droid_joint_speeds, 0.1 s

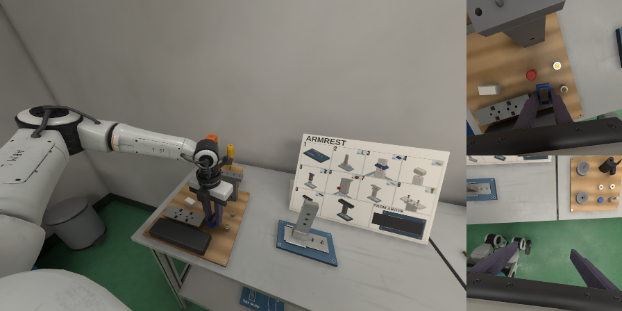R joints -8 115 31 111 -58 100 -148, 344 -374 271, 0 0 -100, 0 -100 0, 128. L joints 107 58 -118 115 -87 74 56, 408 269 33, 0 -1 -100, 2 -100 1, 31. Torso joints 317. Base. Head 30 32. Camera 148 44 498, 74 42 -53, 49 -87 0

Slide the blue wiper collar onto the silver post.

[0.01, 0.00, 0.01, 0.02, 0.01, 0.01, 0.02, 0.00, 0.14, -0.36, 0.29, -0.15, 0.32, 0.24, -0.66, 1.00, 0.000, 0.000, 0.000, 0.00, 0.00, 0.00]
